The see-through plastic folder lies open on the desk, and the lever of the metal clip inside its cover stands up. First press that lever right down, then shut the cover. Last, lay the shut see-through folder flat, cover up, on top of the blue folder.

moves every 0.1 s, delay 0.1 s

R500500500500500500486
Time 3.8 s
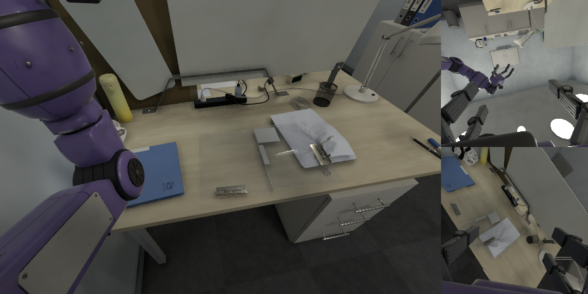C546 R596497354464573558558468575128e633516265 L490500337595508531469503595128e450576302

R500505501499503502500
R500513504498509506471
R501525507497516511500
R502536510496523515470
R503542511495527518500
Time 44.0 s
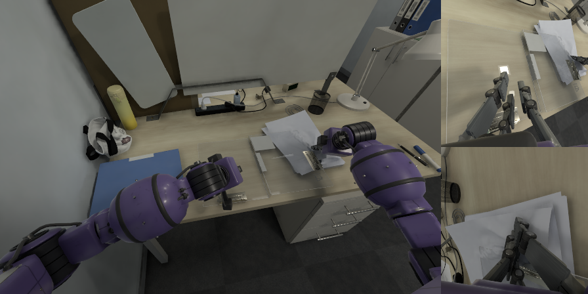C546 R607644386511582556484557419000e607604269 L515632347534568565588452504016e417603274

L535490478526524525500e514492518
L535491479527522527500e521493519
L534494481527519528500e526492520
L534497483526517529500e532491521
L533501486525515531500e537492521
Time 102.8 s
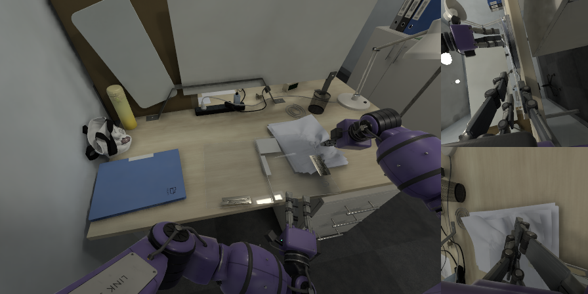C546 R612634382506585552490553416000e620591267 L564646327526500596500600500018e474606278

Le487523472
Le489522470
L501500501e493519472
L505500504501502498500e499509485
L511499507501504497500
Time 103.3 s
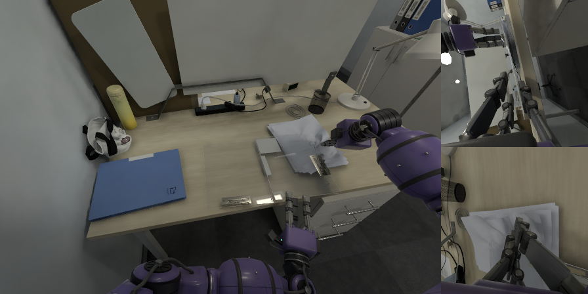C546 R612634382506585552490553416000e620590267 L564646327527500596500600500018e468618263

L519499509500505497500
R500500501 L526500509500505498500
R500496503501499500500 L528499507500505499500
R499492506 L529499506500505499500
R498488511502498500500 L528500505500505500500
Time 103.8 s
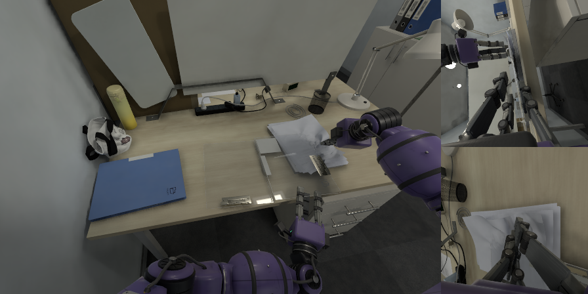C546 R612633383506585553490553416000e620590268 L576645332535498594504600501018e475616264

R497489515503497500500 L528500506500506500500
R498495518 L528499508500506500500
R498502519 L526499509499504500500
R498504516 L520500509499503500500
R499503511 L512500506
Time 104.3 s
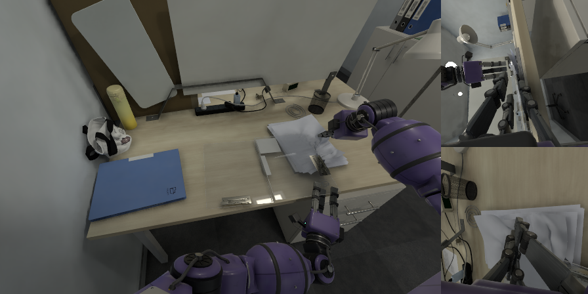C546 R611630392505583555492555417000e617589274 L591645336543497590505600501018e489610264

R499501505 L505500503500501501500
hold
hold
L500500500
hold
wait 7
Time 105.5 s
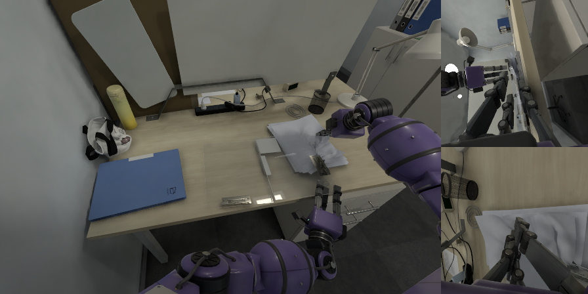C546 R610631394505583556492556417000e616589277 L593645337544498590504600501018e492608265

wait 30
R500507500 L500500500500500500482
R500515500
R500520500 L500499500500500499500
R501521500 L500498500
R500521500 L500498500500500499500
R499520500
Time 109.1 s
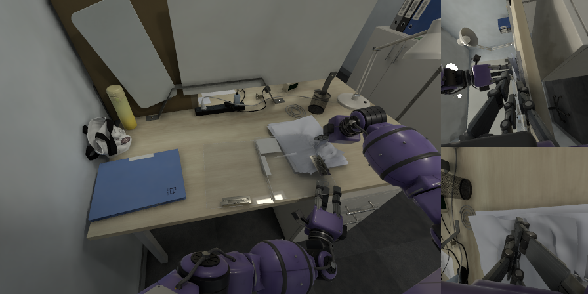C546 R611639394505583555492556417000e614592276 L593645337544498590505600500003e492608265

R500518499
R500518499
R500518498
R500521498
R500523499
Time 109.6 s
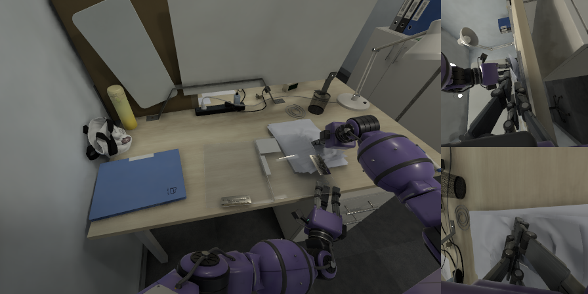C546 R611644395505582557493557418000e612594276 L593644338544497590505600501001e493608266

R500524498
R500525498
hold
hold
L502501499
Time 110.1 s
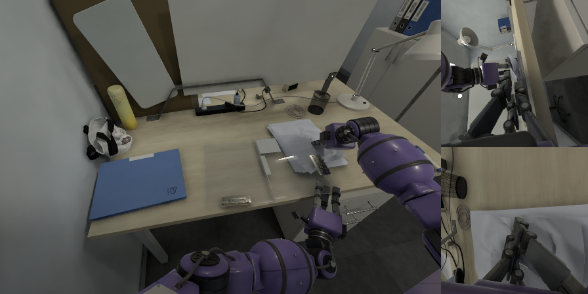C546 R611644396505581558493559419000e613595276 L593644338544498590504600501001e493609266

L502501497
L502501496
L502501495
L502501495
L502501494
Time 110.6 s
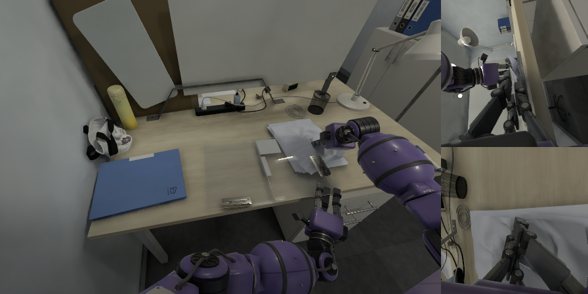C546 R611644395504581558493559419000e613595276 L593645336544498590504600501001e493609265

L502500494
L502500493
L502501493
L502501493
L502501492
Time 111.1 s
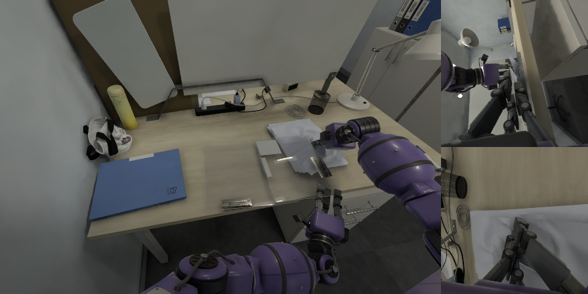C546 R611644395504581558493558419000e613595276 L593645335544498590504600501001e492609265

hold
L502501493
Le499500500
hold
hold
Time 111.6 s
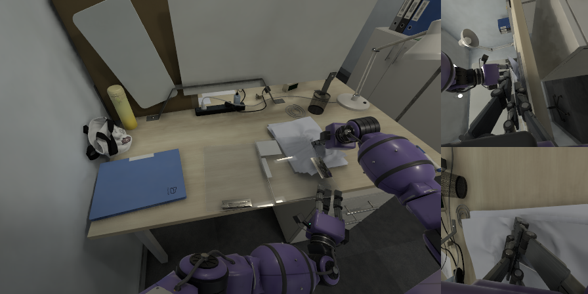C546 R611644395504581558493558419000e613595276 L593645334544498590504600501001e492609265

L502500494
hold
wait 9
L502500493
L502501491
L503501489
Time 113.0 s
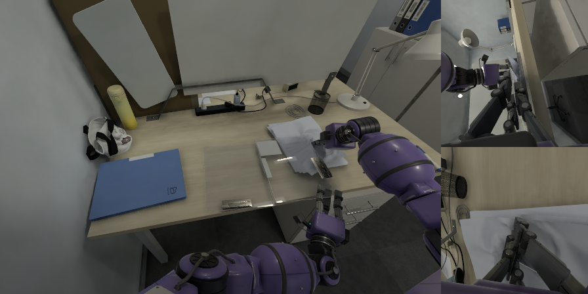C546 R611644395504581558493558419000e613595276 L593644334544498590504600500001e492609265

L503500488
L503500488
L503501488
R501525500 L503501487
L503500487
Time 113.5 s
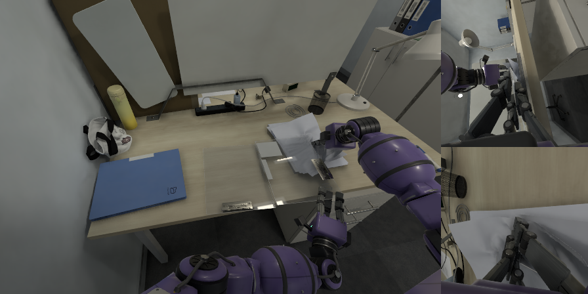C546 R611644395504581558493558419000e613595276 L594645332544498590504600501001e492610264

L503500487
L503501487
L503501486
L503501486
L503501485
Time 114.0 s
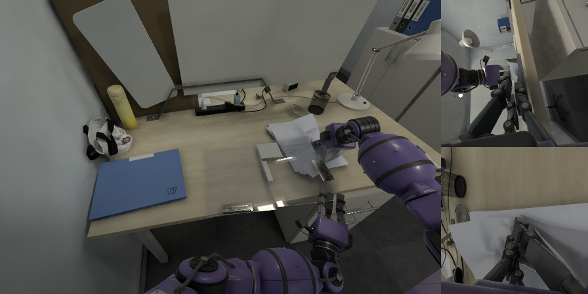C546 R610644395504582558493558419000e613595276 L594644331544498590504600501001e492610264

L503500485
L503500486
hold
hold
hold
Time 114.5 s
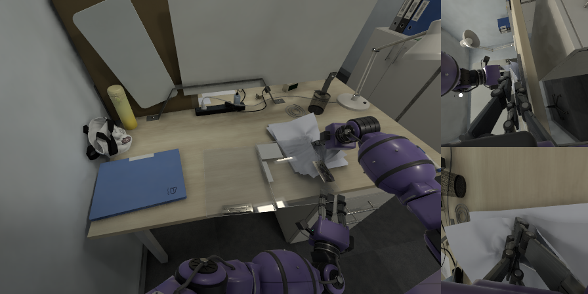C546 R610644395504582557493558418000e613594276 L594644330543498590504600500001e492611263

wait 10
L503501487
L504501486
L504501485
L504500484
L502501487
R502525501 L502501488
L502501487
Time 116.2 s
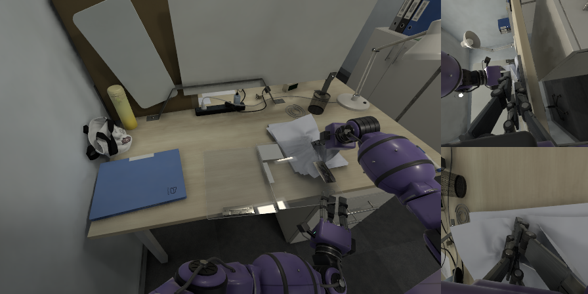C546 R610644395504582558493558419000e613594276 L594644328544498590504600500001e492611262

L503501487
L503501486
L503501486
L503501485
L504501485
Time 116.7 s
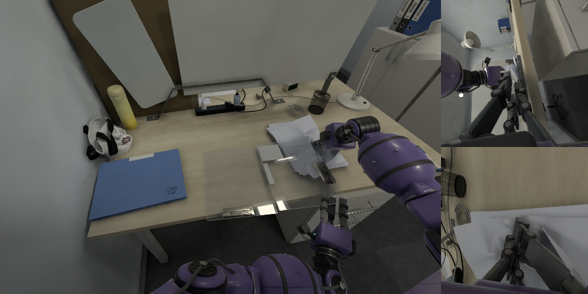C546 R610644395504582557493558418000e613594276 L594644327544498590504600501001e491612262

L504500485
hold
L502501492
hold
L502501492500501499500
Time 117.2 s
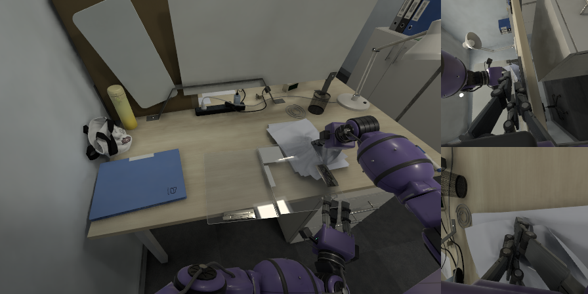C546 R610644396504581558493558419000e613594276 L595644324544498590504600501001e491612261

L503501493
hold
hold
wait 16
R502521498 L502501498
R502517498 L501501503
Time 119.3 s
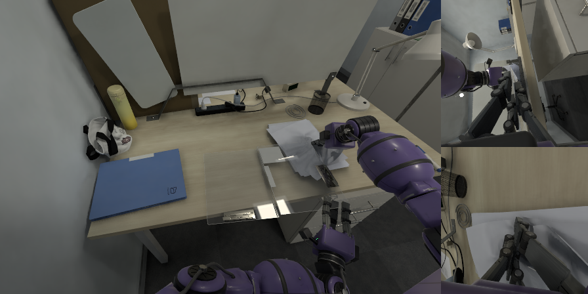C546 R610644396504582558493558419000e613594276 L595644323544497590505600501001e491613261

R502510498 L501501505
R502502498 L501501505
R502491498 L501501505
R501479500 L500501505
R497471505 L499500505
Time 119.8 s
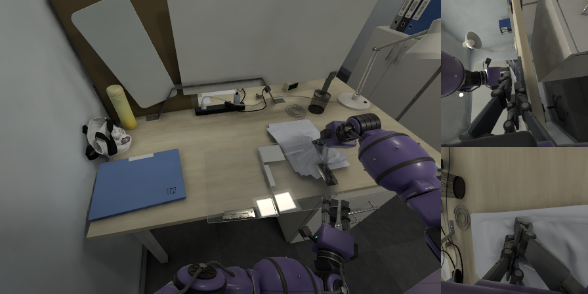C546 R610643394505583556492556417000e613593276 L594644325544497590505600501001e490612260

R493472510501500500500 L499500506
R489477517502501500500 L499500508
R486482521502501499500 L499501509
R483488525503501499500 L499501510
R482494527504501499500 L499500509
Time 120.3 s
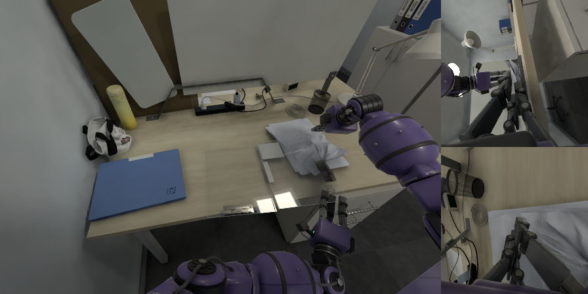C546 R606629401505582558492558419000e612589282 L594644329544497590506600500001e490611262

R481497527504501500500 L500500507
R481498526504502500500 L500501506
R485498522
R489499515502501499500
R494499508
